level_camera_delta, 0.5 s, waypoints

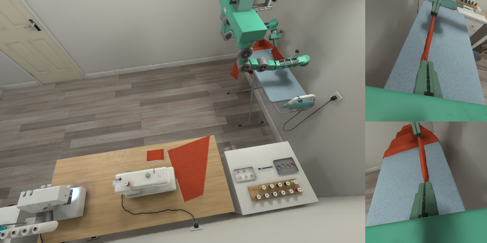R 1014 1131 1321, -15 58 80, 98 0 18, 2. L 979 1131 1514, 14 57 -81, -98 0 -17, 2. Base. Camera 1377, -3 88 47, 100 4 0

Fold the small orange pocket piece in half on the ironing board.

R460520490501501500503 L460520490500500500502 B500500500
